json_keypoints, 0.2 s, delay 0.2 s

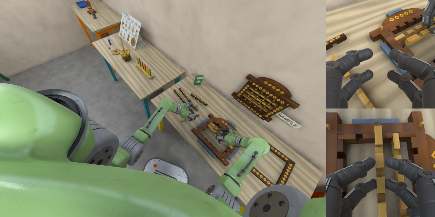R 448 -241 66, 37 42 -83, 83 -55 9, 13, tips 18 -14 147, 18 15 147, -18 12 145, -18 -12 146. L 516 -54 106, 35 -74 -58, -91 -42 0, 23, tips 18 20 147, 18 -19 146, -18 -19 147, -18 19 147. Base. Camera 94 22 835, 46 17 -87, 35 -94 0
{"right": {"points": [403.2, -291.8, 165.0, 434.1, -232.0, 64.3, 461.5, -250.3, 67.2], "thumb": [18.4, -14.5, 146.8], "index": [18.4, 14.6, 146.7], "middle": [-18.4, 11.6, 145.3], "ring": [-18.4, -12.1, 145.5]}, "left": {"points": [474.8, 34.6, 175.1, 496.8, -63.4, 106.0, 535.8, -45.2, 105.9], "thumb": [18.4, 19.6, 146.8], "index": [18.4, -19.4, 146.5], "middle": [-18.4, -19.0, 146.8], "ring": [-18.4, 18.9, 146.6]}, "base": [0.0, 0.0, 0.000]}

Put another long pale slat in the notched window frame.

{"right": {"points": [413.1, -293.4, 160.4, 438.1, -231.8, 59.2, 465.8, -249.3, 60.8], "thumb": [18.4, -14.3, 146.8], "index": [18.4, 14.5, 146.7], "middle": [-18.4, -3.4, 138.8], "ring": [-18.4, 3.3, 138.9]}, "left": {"points": [474.4, 34.8, 175.4, 496.5, -63.2, 106.3, 535.3, -45.0, 106.2], "thumb": [18.4, 19.5, 146.8], "index": [18.4, -18.6, 146.4], "middle": [-18.4, -18.9, 146.9], "ring": [-18.4, 18.7, 146.2]}, "base": [0.1, 0.0, 0.000]}
